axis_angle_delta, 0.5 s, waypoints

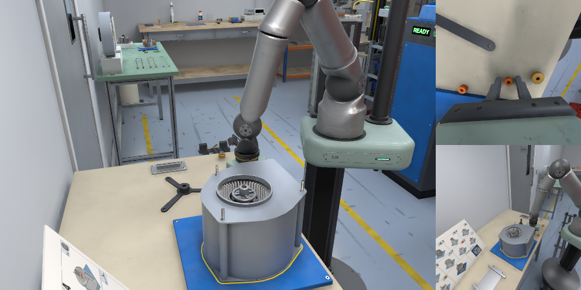R 259 -284 13, 0 0 -100, -61 79 0, 32. Base. Camera 1137 -239 586, -90 -13 -42, -13 99 -2

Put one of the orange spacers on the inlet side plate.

position: 0.0 0.0 0.0; gripper: 0.0
base: 0.0 0.0 0.0
